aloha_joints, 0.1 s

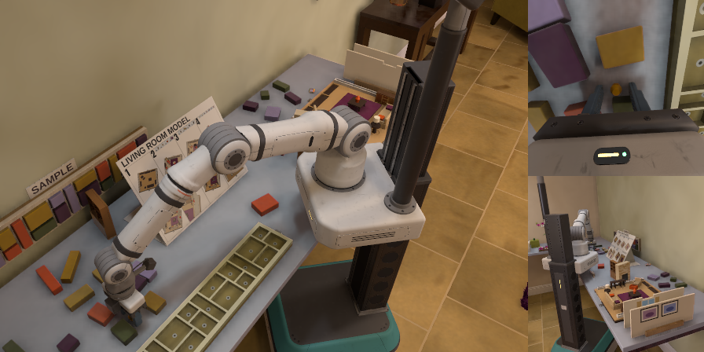R joints -24 69 62 0 50 -17, 693 282 0, 0 0 -100, -66 75 0, 44. Torso joints 572. Base. Camera 475 976 1102, -14 -72 -68, -98 17 1
[-0.420, 1.200, 1.073, -0.004, 0.871, -0.293, 0.40, 0.572, 0.000, 0.000, 0.000]

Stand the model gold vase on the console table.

[-0.420, 1.203, 1.070, -0.004, 0.872, -0.294, 0.14, 0.572, 0.000, 0.000, 0.000]
